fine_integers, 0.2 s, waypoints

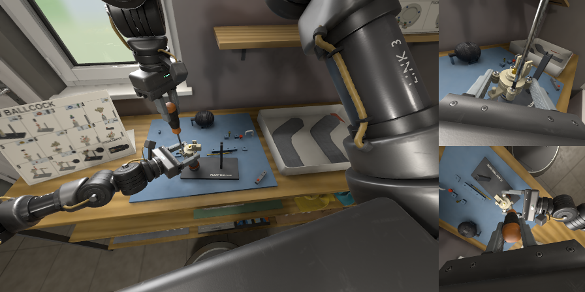R 475 15 1152, -1 -1 -100, -69 72 0, 28. L 488 -9 966, 46 -86 -22, -88 -47 0, 72. Base. Head -16 50. Camera 124 -21 1398, 62 -18 -76, -28 -96 0
47542,1482,115183,11710,-29056,95,2846,48824,-949,96563,17617,-10515,14071,7189,0,0,0,-2800,8651

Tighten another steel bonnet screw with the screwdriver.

47570,1573,115441,15882,-27010,112,44,48863,-911,96420,17670,-10545,14049,6190,0,2,2,-2793,8651
